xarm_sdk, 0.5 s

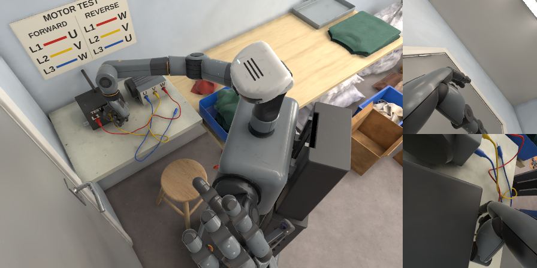R 647 -107 44, 47 43 -77, -78 -20 -59, 8, tips 17 29 108, 25 63 109, 6 44 75, -13 40 67. L 92 333 683, 72 -38 58, 36 -52 -78, 96, tips 17 13 122, 29 -106 123, 6 -107 125, -18 -107 121. Base. Camera 61 448 986, 18 -53 -83, -95 -31 -1
right.set_servo_cartesian([647.2, -107.3, 43.9, -142.5, 14.2, -65.1])
right.set_gripper_position(72)
right.move_thumb(17.4, 29.0, 107.7)
right.move_index(25.5, 63.5, 108.9)
right.move_middle(5.6, 43.8, 74.8)
right.move_ring(-13.1, 40.4, 67.0)
left.set_servo_cartesian([92.0, 333.5, 682.8, -53.1, -13.6, -127.7])
left.set_gripper_position(850)
left.move_thumb(16.9, 12.6, 122.0)
left.move_index(29.1, -106.0, 123.5)
left.move_middle(5.6, -106.9, 124.6)
left.move_ring(-18.0, -107.0, 121.0)
base.move(0.0, 0.0, 0.0)

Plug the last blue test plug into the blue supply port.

right.set_servo_cartesian([632.2, -114.0, 62.0, -143.1, 14.0, -65.7])
right.set_gripper_position(69)
right.move_thumb(17.6, 28.6, 107.8)
right.move_index(25.0, 63.5, 108.4)
right.move_middle(5.6, 43.7, 74.2)
right.move_ring(-13.3, 40.8, 66.9)
left.set_servo_cartesian([92.2, 333.3, 682.8, -53.2, -13.5, -127.7])
left.move_thumb(16.8, 12.6, 122.0)
left.move_index(29.1, -105.9, 123.5)
